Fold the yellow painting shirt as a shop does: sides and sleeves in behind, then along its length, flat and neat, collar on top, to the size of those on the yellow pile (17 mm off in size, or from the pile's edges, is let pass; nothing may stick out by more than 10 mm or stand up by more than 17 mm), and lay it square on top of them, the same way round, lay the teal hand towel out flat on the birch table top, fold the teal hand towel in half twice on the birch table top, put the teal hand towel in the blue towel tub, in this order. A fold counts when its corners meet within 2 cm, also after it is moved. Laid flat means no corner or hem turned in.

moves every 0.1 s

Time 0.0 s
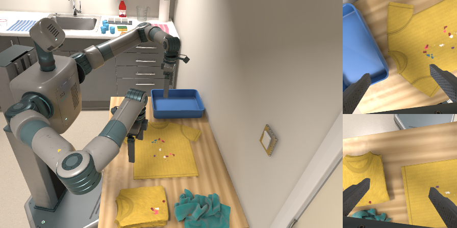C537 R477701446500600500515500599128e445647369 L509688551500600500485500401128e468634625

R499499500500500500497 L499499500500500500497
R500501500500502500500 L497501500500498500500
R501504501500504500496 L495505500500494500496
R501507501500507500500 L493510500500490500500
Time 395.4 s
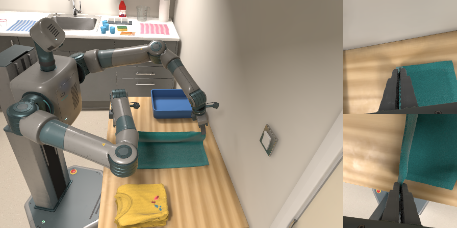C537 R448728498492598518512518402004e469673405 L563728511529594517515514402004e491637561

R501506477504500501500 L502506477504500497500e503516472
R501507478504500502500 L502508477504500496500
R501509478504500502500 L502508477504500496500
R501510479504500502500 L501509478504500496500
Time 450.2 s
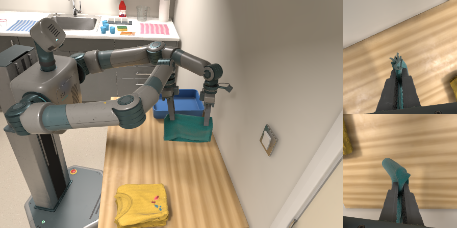C537 R517695497520596483517514598009e472636430 L558695491504599485484486402009e490635557

B500502502
B498510510
B495524523
B492538537
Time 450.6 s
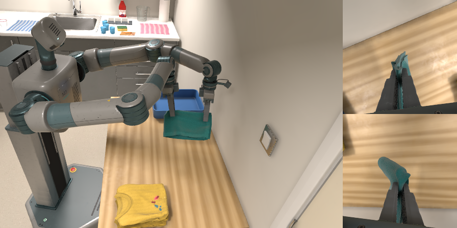C537 R517695509521597485512512598009e474636438 L558695505505599486489487401009e488635566

B489549548
B487555554
B487556554
B489551550
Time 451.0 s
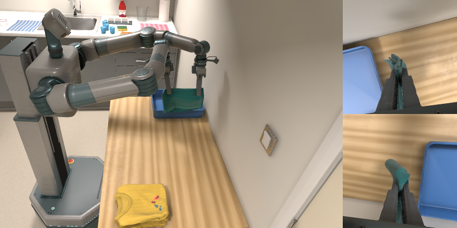C537 R511695562523596487497514599009e480636480 L553695564508599485504485401009e475635609

B491542542
B493529530
B496515516
hold
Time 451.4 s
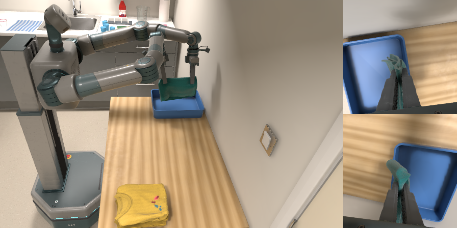C537 R505695584524596489489514598009e481636505 L547695589509599486512485402009e464635633

hold
hold
hold
hold
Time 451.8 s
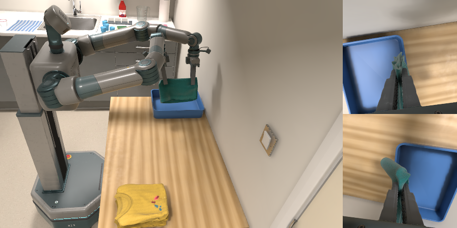C537 R506695582524596489489514599009e481636505 L547695588509599487512486402009e464635632

hold
R499499498500499500500
L499499498501499500500
hold
